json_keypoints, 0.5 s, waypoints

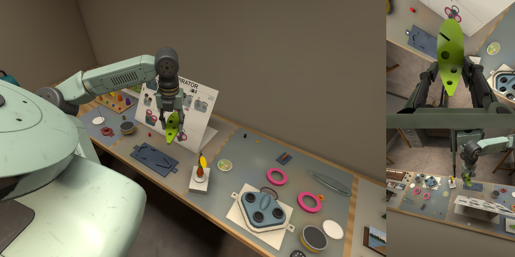R 574 -32 1062, 1 0 -100, 30 -95 0, 50. Base. Camera 77 -315 1568, 68 27 -68, 38 -93 1
{"arm": {"points": [573.7, -32.1, 1181.8, 564.0, 1.5, 1061.8, 584.8, -65.3, 1061.8]}, "base": [0.0, 0.0, 0.000]}

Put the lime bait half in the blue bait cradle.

{"arm": {"points": [547.8, 47.1, 1104.9, 523.2, 65.3, 984.9, 571.7, 29.0, 984.8]}, "base": [0.1, 0.1, 0.000]}
